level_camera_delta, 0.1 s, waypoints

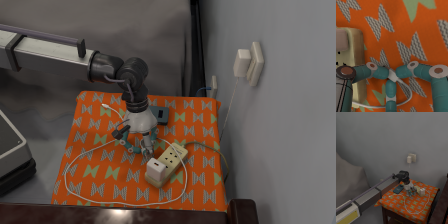R -17 821 587, 15 94 -30, -40 33 86, 15, tips 0 -14 133, 14 7 132, -15 6 133. Camera 1382, 5 74 67, 100 -6 0

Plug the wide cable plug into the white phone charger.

R501501499500499501486t500503498i494498497m506498497
